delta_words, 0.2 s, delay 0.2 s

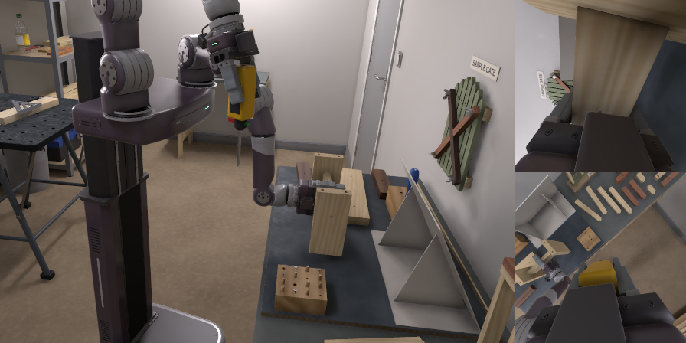R -11 220 874, 31 92 -23, -60 0 -80, 46. L 277 590 1150, 100 0 -9, 0 100 1, 74. Base. Camera 1572, 2 41 91, 100 -6 0

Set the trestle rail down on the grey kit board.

R left 1 up 1 tipaway 0 close 10 L left 1 down 13 tipaway 0 close 10 B500500500
